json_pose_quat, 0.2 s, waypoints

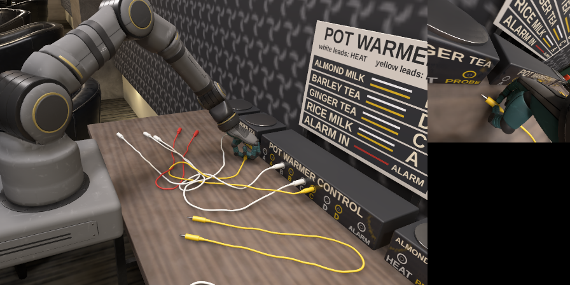R 576 129 822, 7 7 -99, 67 -74 0, 1, tips 15 28 90, 15 48 92, 5 36 57. Base. Camera 93 -596 1301, 41 80 -45, 90 -44 5
{"arm": {"position": [0.576, 0.129, 0.822], "rotation": [0.020, -0.931, -0.361, -0.048], "gripper": 0.001, "thumb": [0.015, 0.028, 0.090], "index": [0.015, 0.048, 0.092], "middle": [0.005, 0.036, 0.057]}, "base": [0.000, 0.000, 0.000]}

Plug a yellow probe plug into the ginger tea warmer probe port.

{"arm": {"gripper": 0.005, "thumb": [0.015, 0.025, 0.090], "index": [0.015, 0.051, 0.092], "middle": [0.005, 0.036, 0.058]}}
